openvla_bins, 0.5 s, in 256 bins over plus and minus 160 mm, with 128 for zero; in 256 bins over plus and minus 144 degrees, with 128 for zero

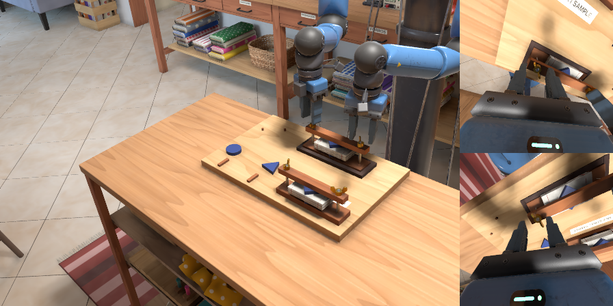R 233 -107 1337, 11 83 54, 48 43 -77, 40. L 350 -45 1233, 8 82 57, -86 -24 45, 40. Base. Camera 837, -10 -81 -57

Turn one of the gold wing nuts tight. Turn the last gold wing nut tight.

81 98 141 112 131 127 107 144 129 93 130 113 130 109 128 128 128
